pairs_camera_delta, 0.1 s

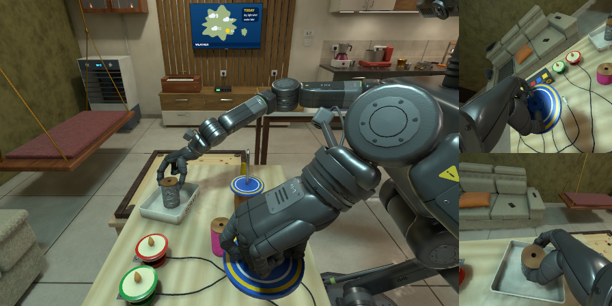R -193 102 769, -22 98 2, -89 -21 40, 49, tips 15 15 124, 24 78 125, 6 79 125, -11 42 56, -22 42 51. L 45 145 320, 1 88 48, 100 -3 4, 18, tips 17 -23 107, 17 -68 108, 6 -45 62, -10 -43 56, -22 -42 51. Base. Camera 537, 0 -88 -47

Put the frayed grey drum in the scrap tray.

R: position x=+0 y=+4 z=+2 rotation rx=+0.0 ry=+0.0 rz=+0.1 grip=-5 thumb thumb_x=+0 thumb_y=+1 thumb_z=+0 index index_x=+0 index_y=+0 index_z=+0 middle middle_x=+0 middle_y=+0 middle_z=+0 ring ring_x=+0 ring_y=+0 ring_z=+0 little little_x=+0 little_y=+0 little_z=+0 | L: position x=+0 y=+0 z=+0 rotation rx=+0.0 ry=+0.0 rz=+0.1 grip=-15 thumb thumb_x=+1 thumb_y=-10 thumb_z=-4 index index_x=+2 index_y=+12 index_z=-5 middle middle_x=+0 middle_y=+1 middle_z=+1 ring ring_x=+0 ring_y=+0 ring_z=+0 little little_x=+1 little_y=+1 little_z=+1 | base forward=+0 left=+0 turn_left=+0.0
